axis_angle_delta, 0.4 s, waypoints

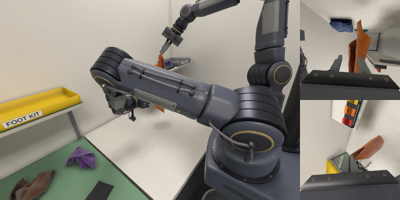R 556 -143 489, 57 29 -77, -68 -36 -64, 2. L 532 -2 251, -13 -98 -18, 99 -13 0, 49. Base. Camera 37 527 563, 64 -65 -41, -74 -67 -9

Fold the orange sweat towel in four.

right position: 0.0 0.0 0.0; gripper: 0.4
base: 0.0 0.0 0.0
